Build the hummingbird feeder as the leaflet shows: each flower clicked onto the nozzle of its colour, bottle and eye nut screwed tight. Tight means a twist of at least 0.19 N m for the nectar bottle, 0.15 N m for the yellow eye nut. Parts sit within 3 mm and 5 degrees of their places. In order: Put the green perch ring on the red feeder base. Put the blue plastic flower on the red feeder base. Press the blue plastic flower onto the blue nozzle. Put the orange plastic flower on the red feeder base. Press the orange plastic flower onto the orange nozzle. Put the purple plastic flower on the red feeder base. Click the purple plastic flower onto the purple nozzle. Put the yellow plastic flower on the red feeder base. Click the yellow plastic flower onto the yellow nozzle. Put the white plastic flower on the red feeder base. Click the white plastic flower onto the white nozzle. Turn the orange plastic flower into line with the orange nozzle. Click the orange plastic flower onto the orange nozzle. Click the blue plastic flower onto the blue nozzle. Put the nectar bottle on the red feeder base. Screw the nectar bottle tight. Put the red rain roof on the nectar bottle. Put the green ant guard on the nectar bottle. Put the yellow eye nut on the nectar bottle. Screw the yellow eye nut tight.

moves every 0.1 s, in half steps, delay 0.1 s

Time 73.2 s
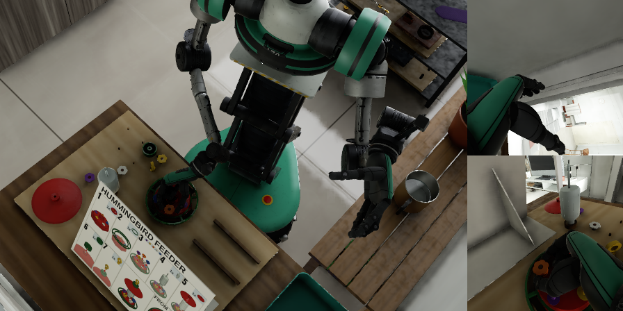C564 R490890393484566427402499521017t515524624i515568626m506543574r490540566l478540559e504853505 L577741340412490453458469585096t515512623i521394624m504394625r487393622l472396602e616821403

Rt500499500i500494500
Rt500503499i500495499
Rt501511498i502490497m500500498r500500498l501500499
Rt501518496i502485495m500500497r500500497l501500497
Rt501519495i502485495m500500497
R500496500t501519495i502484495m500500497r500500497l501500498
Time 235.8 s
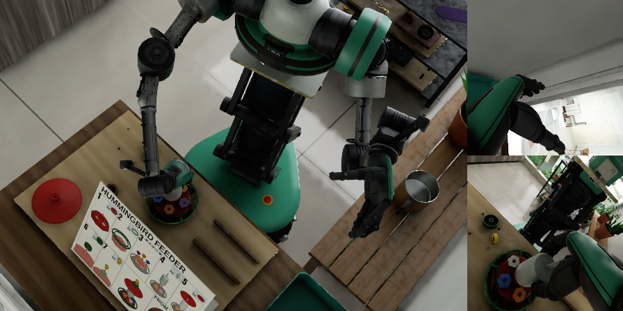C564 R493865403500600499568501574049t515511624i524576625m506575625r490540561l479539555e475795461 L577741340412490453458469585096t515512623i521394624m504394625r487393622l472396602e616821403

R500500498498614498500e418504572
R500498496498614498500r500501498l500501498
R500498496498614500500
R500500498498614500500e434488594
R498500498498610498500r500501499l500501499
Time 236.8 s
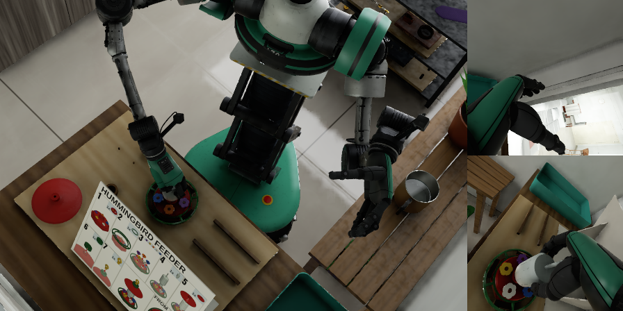C564 R492865401500600499560500420049t515511624i524575625m506575625r490542557l478542551e450787493 L577741340412490453458469585096t515512623i521394624m504394625r487393622l472396602e616821403

R500500502500562500500e497492508
R500500500498564500500
R498500500498566500500
R498500500500570500500
R498500500500586500500
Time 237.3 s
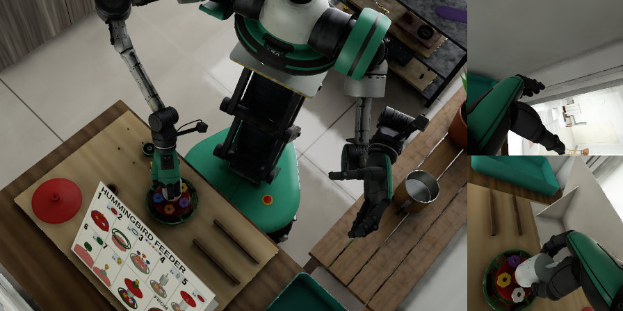C564 R492865402500600499507499400049t515511625i524575625m506575625r490542556l478542551e450785495 L577741340412490453458469585096t515512623i521394624m504394625r487393622l472396602e616821403

R498500500500604500500e520528456
R498500500498612502500
R498500500500614502500e542526424
R498500502500614502500
R498500502502614502500e558532423
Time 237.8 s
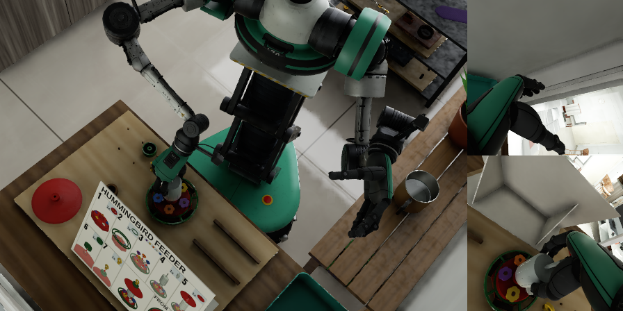C564 R491865402501600499417500444049t515511625i524575625m506575625r490542556l478542551e458794479 L577741340412490453458469585096t515512623i521394624m504394625r487393622l472396602e616821403

R500500502502614502500
R500500504502614500500e565532436
R501502506502614500500e562512440
R502500504502606500500e558486443
R502498502502568500500
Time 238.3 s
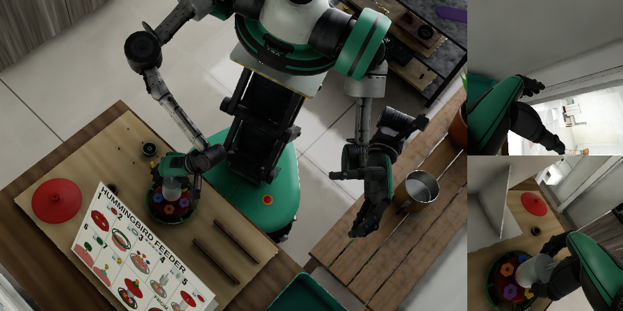C564 R491866402500600499408501539049t514511625i524575625m506575625r490542556l478542551e473799464 L577741340412490453458469585096t515512623i521394624m504394625r487393622l472396602e616821403

R502498502502528500500
Re505494494
Rt503516498m499493499r500501499
hold
hold
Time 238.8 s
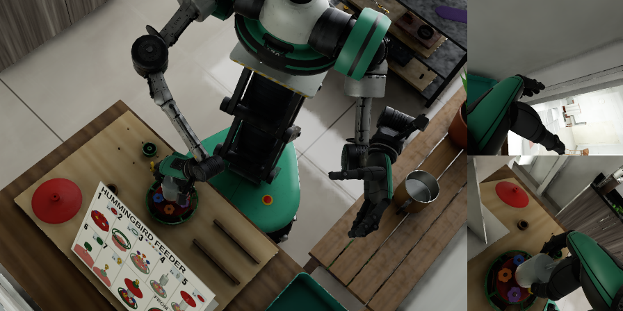C564 R491866403500600499414500550049t515511624i524575625m505575625r490543556l478542551e475797462 L577741340412490453458469585096t515512623i521394624m504394625r487393622l472396602e616821403

R500498498t501509499i500496499m500496499
R500498498500498500500t500501500i500499500m501500500e500490496
R500498500500496500500t499499500i500501500m501501500e498484498
R500500500500492500500t499498500i500501500m500502500e498484498
R500498500500482500500t500498500i500502500m500502500
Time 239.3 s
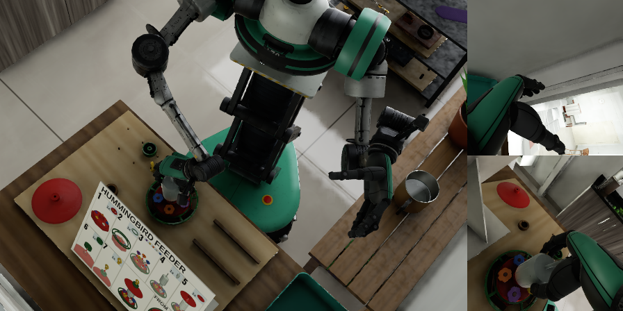C564 R491865402500600500413500549052t515509624i524577625m506576625r490543556l478542551e475796461 L577741340412490453458469585096t515512623i521394624m504394625r487393622l472396602e616821403

R500500500500466500500t500498500i500503500m500503500
R500500498500432500500t500495500i500509500m500510500r500498504l500499501
R498498498500400500500t500497500m500510500r500499504l501498505e450464539
R500498500500386500500t500499500i500506500m500506500r500499507l500499503
R500500500500382500500t500502500r500499505l501498505
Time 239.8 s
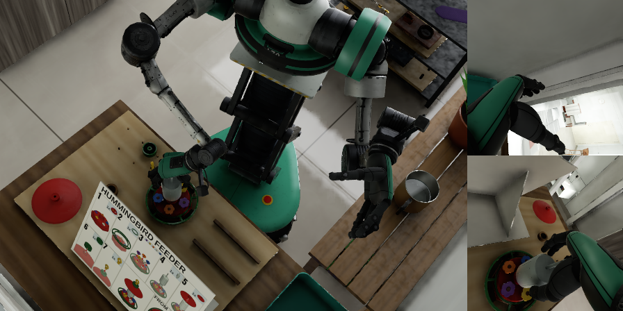C564 R491865402500600500402500482067t515505624i524586625m506587626r490541560l478540554e465788469 L577741340412490453458469585096t515512623i521394624m504394625r487393622l472396602e616821403

R502500500500382500500r500500504l501499504
R502498498500382498500r500500502l501499504
R502498498500382498500r500500502e452476580
R502500500500384500500
R502498500498396500500l500500501e477472550
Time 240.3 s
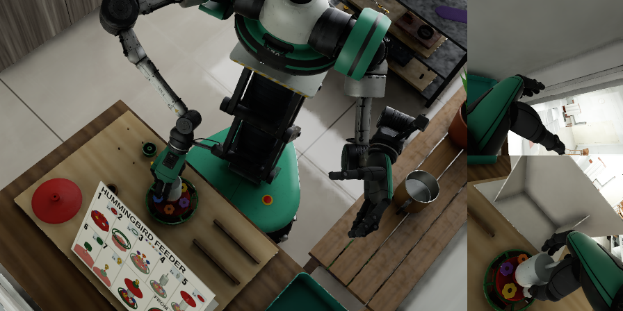C564 R492865402499600500469500405065t515507624i524587625m506587626r490541565l479539559e452782487 L577741340412490453458469586096t515512623i521394624m504394625r487393622l472396602e616820403

R500500500500410498500r500500501
R500498500500420498500
R498496498500434498500e511452489
R496496496500448498500e509472487
R496498496500454498500e496514502
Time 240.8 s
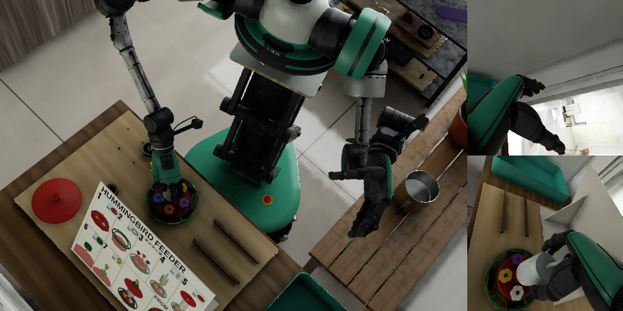C564 R492865402499600500536500407065t515507624i524587625m506587626r490541566l479539560e452773489 L577741340412490453458469585096t515512623i521394624m504394625r487393622l472396602e616820403

R500500500500454498500e488552515
R500500502500452500500e488570519
R502500500500438500500e495586514
R502502502500422500500e509594495
R500502502500412498500
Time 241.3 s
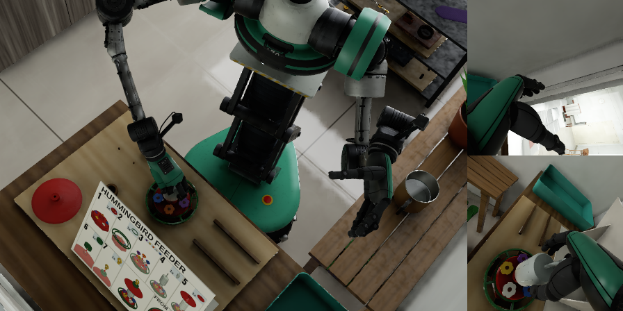C564 R492865402499600500578501437065t515507624i524587625m506587626r490541566l479539560e451791492 L577741340412490453458469585096t515512623i521394624m504394625r487393622l472396602e616821403

R500498500500398500500
R502500500500386500500
R502500500500382500500
R500498502500380500500
R500500502502380502500e586488400
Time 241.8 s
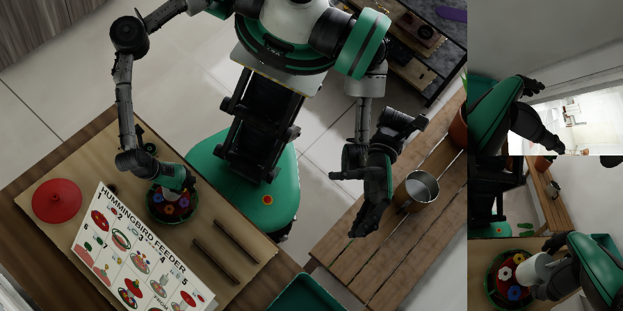C564 R492866402501600498595499531065t515507624i524587625m506587626r490541566l479539560e465799472 L577741340412490453458469585096t515512623i521394624m504394625r487393622l472396602e616820403

R500498500502380504500
R498496500500380504500
R498496500500394504500e563484452
R496496500501438506500
R494496499501478506500
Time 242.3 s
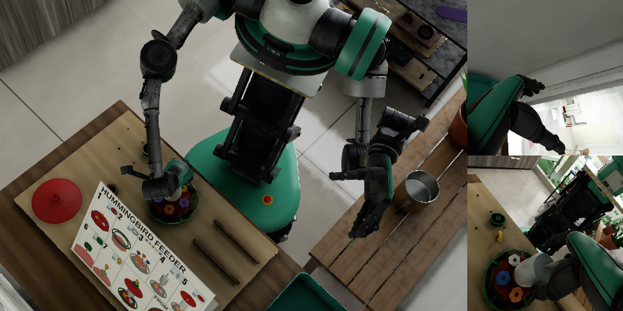C564 R493866403501600499534500594065t515507624i524587625m506587626r490541566l479539560e482795457 L577741340412490453458469585096t515512623i521394624m504394625r487393622l472396602e616820403

hold
hold
hold
Rt500501500i500499500m500499500
Rt500505500i500495500m500495500
R500500500
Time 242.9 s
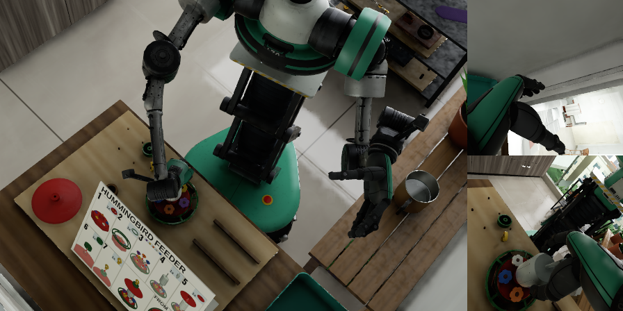C564 R492865403500600500532500595064t515507624i524586625m506587626r490541566l479539560e482795456 L577741340412490453458469585096t515512623i521394624m504394625r487393622l472396602e616821403

R500500500t500505500i500495500m500495500
Rt500504500i500495500m501495500
Rt500499500i500495500m501495500
Ri500495500m500494500
Ri500495500m500494500
